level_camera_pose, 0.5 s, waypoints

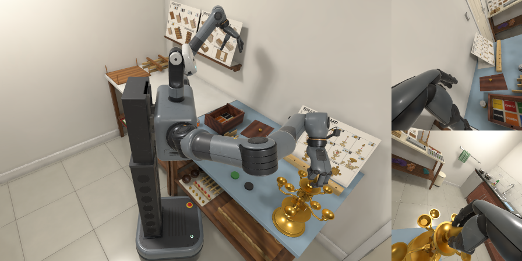R 483 655 531, 0 100 0, 1 0 -100, 21, tips 17 26 124, 25 64 125, 6 63 124, -14 43 56. L 243 471 1384, 1 100 0, -99 1 11, 96, tips 17 13 122, 29 -106 123, 6 -107 125, -18 -107 121. Base. Camera 966, 3 63 77, 100 -5 0
R621664383500600500501500400021t500500500i500500500m500500500r500500500 L561618596501600500401501511096t500500500i500500500m500500500r500500500 B500500500

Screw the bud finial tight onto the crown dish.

R621664382500600500571500429035t500494499i501508500m500508500r500498504 L561618596500600500401500511096
